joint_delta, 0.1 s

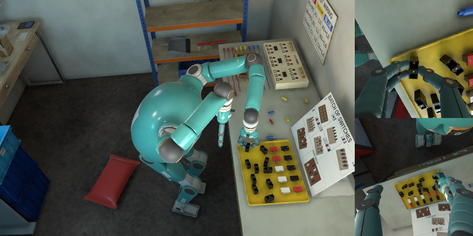R joints 9 139 67 105 -35 104 152, 320 -190 1153, 0 0 -100, 0 100 0, 126, tips 0 -75 146, 12 74 147, -12 74 147. L joints 138 38 -99 106 -71 68 85, 417 -33 856, 0 0 -100, 100 -10 0, 14, tips 0 16 145, 12 -16 146, -12 -16 146. Torso joints 368. Base. Camera 484 -1022 2188, -28 62 -74, 95 28 -12

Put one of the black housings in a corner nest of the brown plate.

L509506509499512512495486t500489496i500509497m500509497 B500500500
